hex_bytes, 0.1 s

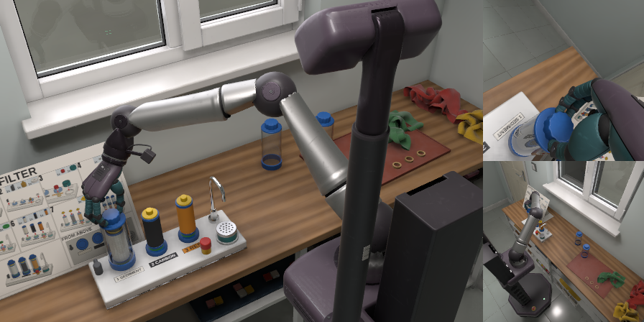R -354 862 925, 1 100 0, -67 1 -74, 35, tips 14 20 124, 24 69 125, 6 70 125, -10 41 64, -21 39 58. Base. Camera 1868, -2 61 79, 100 4 0

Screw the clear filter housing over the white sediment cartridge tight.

80B7FC80F7F980AA74CB88008008007FE7F080480C7F68058008017EC800800800800800800
